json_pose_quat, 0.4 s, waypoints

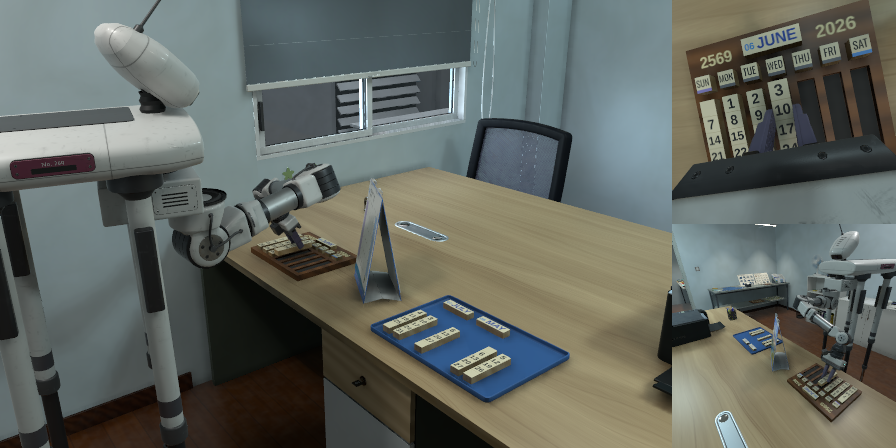R 614 492 806, 45 12 -88, 25 -97 0, 25. Base. Camera 64 -1351 1558, 33 88 -34, 93 -36 -3
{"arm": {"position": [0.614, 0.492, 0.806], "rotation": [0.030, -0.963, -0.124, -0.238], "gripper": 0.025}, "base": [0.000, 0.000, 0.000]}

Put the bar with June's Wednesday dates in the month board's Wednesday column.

{"arm": {"position": [0.613, 0.491, 0.794], "gripper": 0.019}}
